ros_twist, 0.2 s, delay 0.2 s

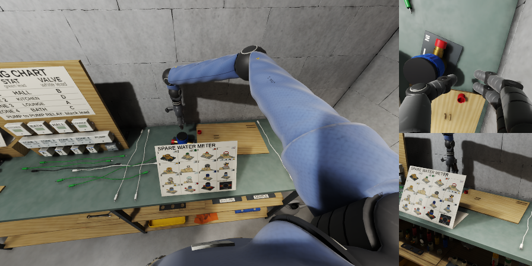R 911 -110 116, -2 -5 -100, 99 -11 -1, 36, tips 0 -30 177, 15 28 178, -15 29 178. Base. Head -16 46. Camera 137 -25 826, 66 -19 -72, -28 -96 0

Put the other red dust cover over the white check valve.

twist: {linear: {x: -0.042, y: -0.210, z: -0.086}, angular: {x: -0.07, y: 0.03, z: 0.03}}
gripper: {position: 0.036}
thumb: {thumb_x: 0.000, thumb_y: 0.000, thumb_z: 0.000}
index: {index_x: 0.000, index_y: 0.000, index_z: 0.000}
middle: {middle_x: 0.000, middle_y: 0.000, middle_z: 0.000}
cmd_vel: {linear: {x: 0.000, y: 0.000}, angular: {z: 0.00}}
head: {pan: 0.00, tilt: 0.00}
